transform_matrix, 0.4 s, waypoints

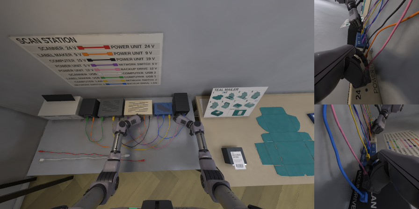R 499 -181 39, 72 7 -69, 8 98 19, 1, tips 15 35 109, 22 55 109, 5 46 62, -12 43 56, -28 40 51. L 489 163 37, 64 -4 -77, -14 98 -17, 0, tips 16 -36 108, 22 -57 110, 5 -45 62, -12 -43 55, -28 -40 50. Base. Head 0 66. Camera 219 0 934, 41 0 -91, 0 -100 0
right matrix: -0.685 0.075 0.724 0.499 0.186 0.980 0.074 -0.181 -0.704 0.186 -0.685 0.039; gripper: 0.001; thumb: 0.015 0.035 0.109; index: 0.022 0.055 0.109; middle: 0.005 0.046 0.062; ring: -0.012 0.043 0.056; little: -0.028 0.040 0.051
left matrix: -0.759 -0.140 0.636 0.489 -0.214 0.976 -0.041 0.163 -0.615 -0.168 -0.770 0.037; gripper: 0.000; thumb: 0.016 -0.036 0.108; index: 0.022 -0.057 0.110; middle: 0.005 -0.045 0.062; ring: -0.012 -0.043 0.055; little: -0.028 -0.040 0.050
base: 0.000 0.000 0.000
head: -0.002 1.152

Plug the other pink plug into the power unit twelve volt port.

right matrix: -0.684 0.074 0.726 0.503 0.185 0.980 0.074 -0.182 -0.706 0.184 -0.684 0.039; gripper: 0.004; thumb: 0.015 0.033 0.109; index: 0.022 0.056 0.109; little: -0.028 0.041 0.050
left matrix: -0.758 -0.137 0.638 0.493 -0.214 0.976 -0.044 0.160 -0.616 -0.170 -0.769 0.038; gripper: 0.003; thumb: 0.015 -0.034 0.108; index: 0.022 -0.059 0.110; middle: 0.005 -0.045 0.063
